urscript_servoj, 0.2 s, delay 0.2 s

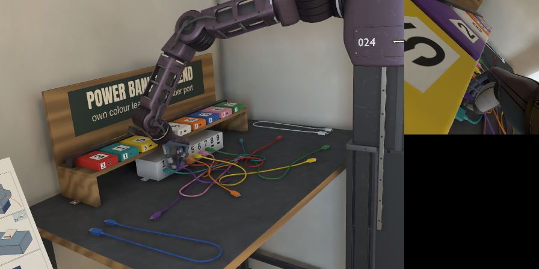R joints 58 78 -123 63 -74 69 -16, 145 -567 874, -5 1 -100, -100 6 5, 10, tips 11 28 104, 20 50 105, 6 51 105, -8 36 47, -18 35 43. Torso joints 809. Base. Camera 1058 238 1322, -76 -58 -29, -59 81 -9
servoj([1.0140, 1.3579, -2.1491, 1.1003, -1.2913, 1.2093, -0.2790])
rq_move(223)
set_thumb([0.011, 0.028, 0.104])
set_index([0.020, 0.050, 0.105])
set_middle([0.006, 0.051, 0.105])
set_ring([-0.008, 0.036, 0.047])
set_little([-0.018, 0.035, 0.043])
set_torso([0.809])
set_base([0.000, 0.000, 0.0000])

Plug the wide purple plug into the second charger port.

servoj([0.9826, 1.2929, -2.1477, 0.9774, -1.2430, 1.2592, -0.3396])
rq_move(255)
set_thumb([0.019, 0.063, 0.084])
set_index([0.017, 0.032, 0.097])
set_middle([0.004, 0.029, 0.094])
set_ring([-0.008, 0.035, 0.047])
